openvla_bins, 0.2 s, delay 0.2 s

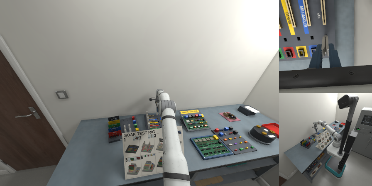R 201 194 1032, 0 87 49, -6 -49 87, 13. Base. Camera 791, 0 -87 -49

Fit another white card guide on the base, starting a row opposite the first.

128 135 132 128 128 128 0 128 128 128
